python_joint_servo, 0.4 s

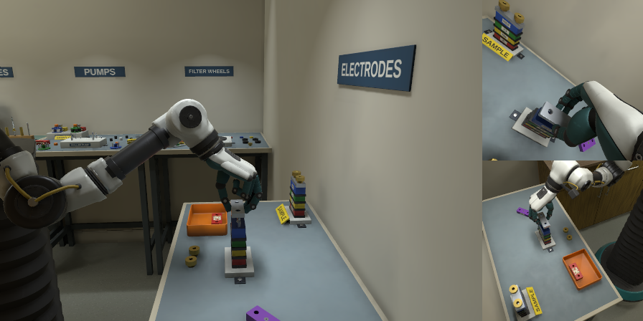R joints 23 22 97 6 -87 25, 530 -394 145, 0 0 -100, 90 -43 -1, 23, tips 15 26 124, 24 64 125, 6 64 125, -10 43 56, -22 42 51. Torso joints 441. Base. Camera 196 -998 432, 48 84 -26, 87 -49 0
arm.servo_j([0.399, 0.377, 1.699, 0.108, -1.510, 0.433])
arm.gripper.move(0.023)
arm.move_thumb(0.015, 0.026, 0.124)
arm.move_index(0.024, 0.064, 0.125)
arm.move_middle(0.006, 0.064, 0.125)
arm.move_ring(-0.010, 0.043, 0.056)
arm.move_little(-0.022, 0.042, 0.051)
torso.move(0.441)
base.move(0.000, 0.000, 0.000)

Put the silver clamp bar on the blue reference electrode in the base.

arm.servo_j([0.383, 0.379, 1.686, 0.114, -1.477, 0.426])
arm.gripper.move(0.009)
arm.move_thumb(0.016, 0.041, 0.120)
arm.move_index(0.022, 0.057, 0.123)
arm.move_middle(0.006, 0.057, 0.122)
arm.move_ring(-0.011, 0.042, 0.056)
arm.move_little(-0.021, 0.041, 0.052)
